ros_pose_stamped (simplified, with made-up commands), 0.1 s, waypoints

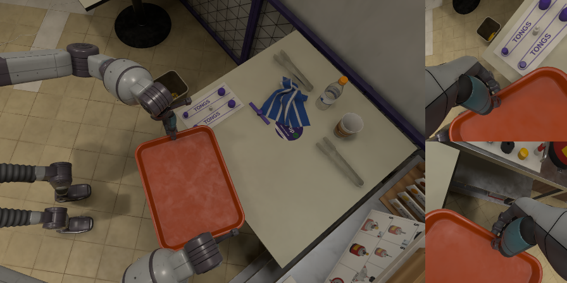R 811 -294 862, -11 56 -82, 15 -80 -57, 0, tips 22 55 151, 33 74 153, 9 73 153. L 734 101 862, 11 -57 -81, 16 -80 58, 0, tips 22 -56 151, 33 -74 154, 8 -74 153. Base. Camera 799 -297 1884, 8 33 -94, 99 -14 3
right_pose: {position: {x: 0.8112, y: -0.2938, z: 0.8620}, orientation: {x: -0.949, y: -0.090, z: 0.032, w: 0.299}}
right_gripper: {position: 0.0000}
right_thumb: {thumb_x: 0.0218, thumb_y: 0.0548, thumb_z: 0.1510}
right_index: {index_x: 0.0330, index_y: 0.0743, index_z: 0.1531}
right_middle: {middle_x: 0.0088, middle_y: 0.0733, middle_z: 0.1528}
left_pose: {position: {x: 0.7337, y: 0.1011, z: 0.8621}, orientation: {x: 0.947, y: 0.092, z: 0.027, w: 0.306}}
left_gripper: {position: 0.0000}
left_thumb: {thumb_x: 0.0216, thumb_y: -0.0557, thumb_z: 0.1511}
left_index: {index_x: 0.0325, index_y: -0.0743, index_z: 0.1538}
left_middle: {middle_x: 0.0080, middle_y: -0.0738, middle_z: 0.1527}
base: {forward: 0.0000, left: 0.0000, turn_left: 0.000}

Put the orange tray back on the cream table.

right_pose: {position: {x: 0.8118, y: -0.2939, z: 0.8632}, orientation: {x: -0.950, y: -0.090, z: 0.029, w: 0.297}}
right_thumb: {thumb_x: 0.0248, thumb_y: 0.0740, thumb_z: 0.1429}
right_index: {index_x: 0.0313, index_y: 0.0646, index_z: 0.1492}
right_middle: {middle_x: 0.0080, middle_y: 0.0626, middle_z: 0.1479}
left_pose: {position: {x: 0.7331, y: 0.1022, z: 0.8630}, orientation: {x: 0.948, y: 0.089, z: 0.027, w: 0.303}}
left_thumb: {thumb_x: 0.0249, thumb_y: -0.0773, thumb_z: 0.1412}
left_index: {index_x: 0.0311, index_y: -0.0628, index_z: 0.1497}
left_middle: {middle_x: 0.0076, middle_y: -0.0642, middle_z: 0.1483}
base: {forward: 0.0386, left: -0.0515, turn_left: 0.064}
